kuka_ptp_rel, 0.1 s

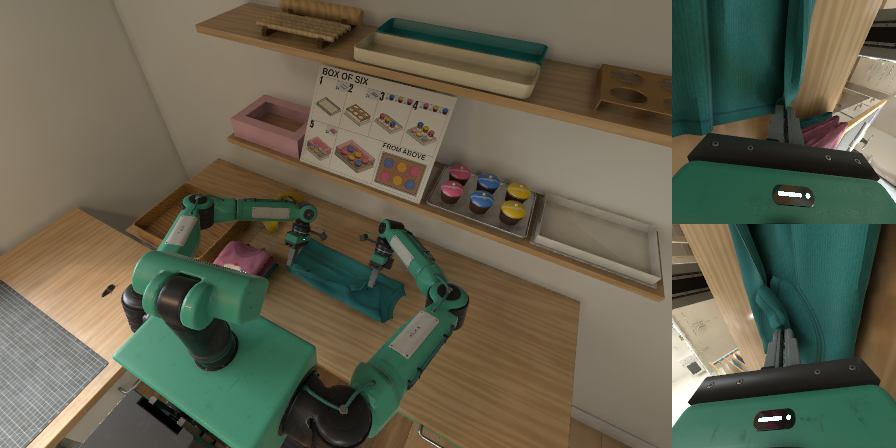R joints 80 18 -100 64 115 -102 -44, 581 -109 44, -64 0 -77, 77 0 -64, 4. L joints 75 35 -95 82 109 -102 -42, 521 204 33, -64 0 -77, -77 0 64, 3. Torso joints 678. Base. Camera -44 -307 1091, 58 32 -75, 49 -87 0

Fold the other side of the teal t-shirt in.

R: GRIP(5.9)
L: GRIP(0.3)
